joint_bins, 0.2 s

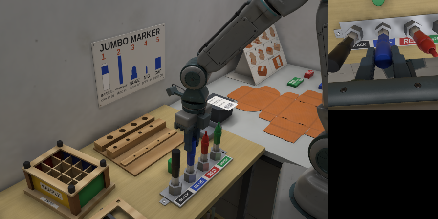R joints 24 12 24 129 -8 40 23, 423 -16 133, 1 0 -100, -30 -95 0, 24. Torso joints 512. Camera 204 667 652, 36 -79 -49, -91 -41 0

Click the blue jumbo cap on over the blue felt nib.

129 125 128 127 130 131 126 0 128
